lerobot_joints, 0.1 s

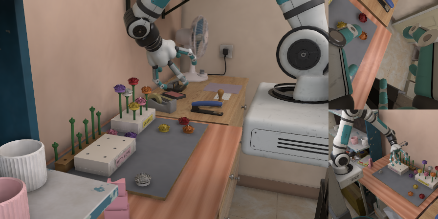R joints 7 20 118 -53 67 -139, 454 -231 288, -24 -71 -66, -96 27 5, 120, tips 0 -71 147, 64 -21 147, 39 54 147, -39 54 147, -63 -21 147. Torso joints 843. Base. Camera 102 824 521, 33 -89 -32, -94 -35 1
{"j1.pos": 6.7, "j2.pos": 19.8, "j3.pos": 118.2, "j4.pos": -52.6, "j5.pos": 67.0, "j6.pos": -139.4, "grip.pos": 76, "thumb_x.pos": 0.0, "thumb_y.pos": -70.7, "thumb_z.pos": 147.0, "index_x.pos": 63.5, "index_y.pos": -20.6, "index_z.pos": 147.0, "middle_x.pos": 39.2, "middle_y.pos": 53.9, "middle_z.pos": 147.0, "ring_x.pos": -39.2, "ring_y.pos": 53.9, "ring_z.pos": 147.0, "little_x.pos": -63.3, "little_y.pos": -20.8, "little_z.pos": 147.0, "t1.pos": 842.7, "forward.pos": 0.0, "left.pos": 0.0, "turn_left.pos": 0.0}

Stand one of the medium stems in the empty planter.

{"j1.pos": 7.4, "j2.pos": 22.8, "j3.pos": 113.2, "j4.pos": -47.3, "j5.pos": 66.4, "j6.pos": -136.1, "grip.pos": 65, "thumb_x.pos": 0.0, "thumb_y.pos": -63.2, "thumb_z.pos": 147.0, "index_x.pos": 53.0, "index_y.pos": -17.6, "index_z.pos": 147.0, "middle_x.pos": 32.7, "middle_y.pos": 44.9, "middle_z.pos": 147.0, "ring_x.pos": -32.7, "ring_y.pos": 44.9, "ring_z.pos": 147.0, "little_x.pos": -53.3, "little_y.pos": -16.8, "little_z.pos": 147.0, "t1.pos": 842.7, "forward.pos": -0.1, "left.pos": 0.0, "turn_left.pos": 0.0}
